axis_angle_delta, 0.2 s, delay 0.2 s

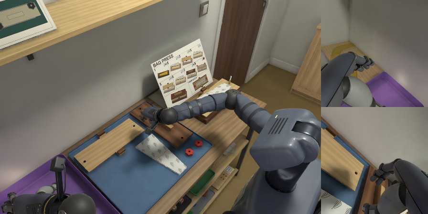R 665 -130 119, 23 -19 -96, 97 -7 24, 46, tips 15 16 124, 24 77 125, 6 77 125, -10 40 66, -21 39 59. L 535 447 421, 69 -33 -65, -48 -87 -7, 96, tips 15 12 123, 21 -106 124, 4 -106 125, -13 -107 122, -28 -104 102. Camera 66 488 1029, 47 -56 -68, -77 -64 -1

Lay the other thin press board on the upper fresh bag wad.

right position: 2.5 9.5 -1.9; rotation: 0.81 -0.54 0.20 6.9; gripper: 4.6; thumb: 0.0 0.0 0.0; index: 0.0 0.0 0.0; middle: 0.0 0.0 0.0; ring: 0.0 0.0 0.0; little: 0.0 0.0 0.0
left position: 0.0 0.0 0.0
